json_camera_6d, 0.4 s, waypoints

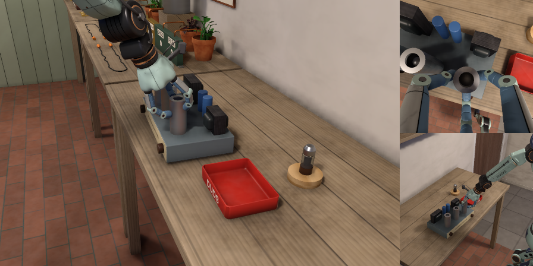R -60 -68 908, 38 63 68, 18 67 -72, 39, tips 0 -28 145, 23 15 145, -22 13 145. Base. Camera 502, 2 -88 -47
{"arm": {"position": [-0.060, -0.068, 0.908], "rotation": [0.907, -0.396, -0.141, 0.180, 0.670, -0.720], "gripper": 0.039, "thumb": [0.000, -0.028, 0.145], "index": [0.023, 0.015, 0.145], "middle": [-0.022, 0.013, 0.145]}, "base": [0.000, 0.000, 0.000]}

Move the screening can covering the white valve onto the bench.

{"arm": {"position": [-0.059, -0.071, 0.906], "rotation": [0.904, -0.400, -0.149, 0.181, 0.674, -0.716], "gripper": 0.022, "thumb": [0.000, 0.007, 0.123], "index": [-0.018, -0.012, 0.110], "middle": [0.018, -0.011, 0.109]}, "base": [0.000, 0.000, 0.000]}
